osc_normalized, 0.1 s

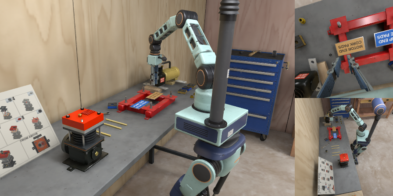R 576 -255 124, 0 -1 -100, -23 97 -1, 26. Base. Camera -493 1010 605, 63 -70 -34, -74 -67 2

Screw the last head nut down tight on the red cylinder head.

[0.006, -0.040, -0.005, 0.000, 0.002, 0.118, 0.58, 0.000, 0.000, 0.000]
